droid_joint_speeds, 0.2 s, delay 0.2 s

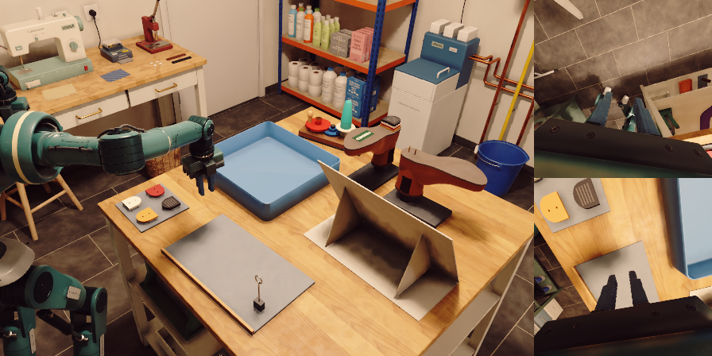R joints 59 125 -79 107 -77 71 -58, 179 -601 161, 0 0 -100, 65 -76 0, 22. L joints 103 31 -108 96 -80 78 -103, 472 121 162, -1 1 -100, 24 -97 -1, 38. Torso joints 400. Base. Camera -859 -846 985, 80 5 -60, 6 -100 0

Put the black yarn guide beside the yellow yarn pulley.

[0.19, 0.32, -0.33, -0.35, 0.10, 0.03, -0.86, 0.80, 0.00, 0.00, 0.00, 0.01, 0.00, 0.00, 0.00, 0.65, -0.002, 0.000, 0.000, 0.00]
